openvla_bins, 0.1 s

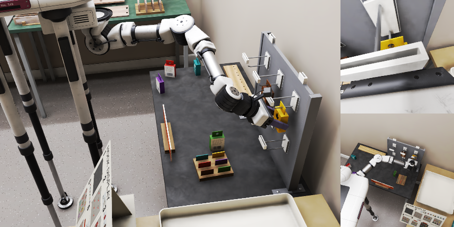R 376 23 1188, 87 32 39, 12 62 -77, 56. Base. Camera 1769, -5 -78 -62

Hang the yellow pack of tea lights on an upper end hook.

128 128 128 128 128 128 186 128 128 128
